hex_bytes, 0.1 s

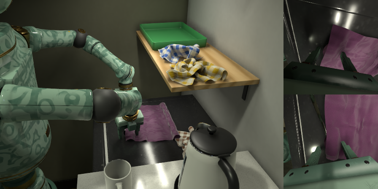R -67 661 832, -9 97 23, 94 0 35, 65. L -81 660 1013, 2 99 -14, 99 0 13, 66. Base. Camera 679, -1 48 87, 100 1 0

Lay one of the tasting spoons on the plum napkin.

8057F97FF80980180275C8017F97FE80080080076F800800800
